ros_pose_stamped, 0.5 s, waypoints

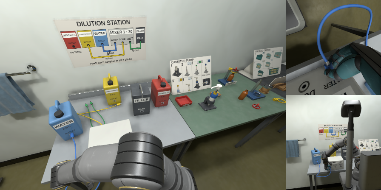R 267 286 47, 48 -68 -56, 0 64 -77, 12, tips 13 26 104, 20 50 106, 5 51 105. Base. Camera 19 137 659, 73 -21 -65, -27 -96 0
pose: {position: {x: 0.2669, y: 0.2860, z: 0.0467}, orientation: {x: -0.105, y: 0.876, z: -0.413, w: 0.224}}
gripper: {position: 0.0117}
thumb: {thumb_x: 0.0129, thumb_y: 0.0261, thumb_z: 0.1044}
index: {index_x: 0.0201, index_y: 0.0502, index_z: 0.1055}
middle: {middle_x: 0.0052, middle_y: 0.0506, middle_z: 0.1053}
base: {forward: 0.0000, left: 0.0000, turn_left: 0.000}

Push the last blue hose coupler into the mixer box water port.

pose: {position: {x: 0.2722, y: 0.2844, z: 0.0488}, orientation: {x: -0.054, y: 0.944, z: -0.216, w: 0.243}}
gripper: {position: 0.0001}
thumb: {thumb_x: 0.0120, thumb_y: 0.0461, thumb_z: 0.0974}
index: {index_x: 0.0180, index_y: 0.0394, index_z: 0.1016}
middle: {middle_x: 0.0048, middle_y: 0.0409, middle_z: 0.1011}
base: {forward: 0.0001, left: -0.0001, turn_left: 0.000}
